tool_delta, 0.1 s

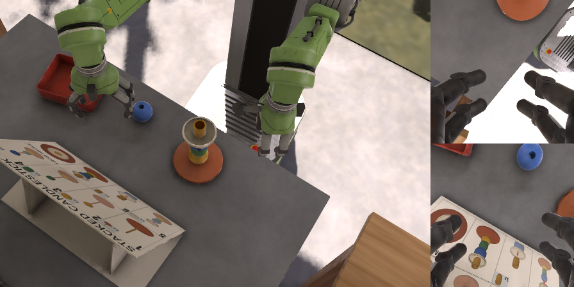R -202 870 534, 0 100 0, 100 0 2, 86, tips 18 -51 147, 18 51 147, -18 51 147, -18 -51 147. L 165 857 457, 1 100 0, -1 0 100, 41, tips 18 31 147, 18 -25 147, -18 -25 147, -18 25 147. Base. Camera 1073, 5 89 46, 100 -5 0

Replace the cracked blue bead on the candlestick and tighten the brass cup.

R500500500500500500501t500500500i500500500m500500500r500500500 L546513495500501519490t500498499i500507498m500507498r500493498 B500500500
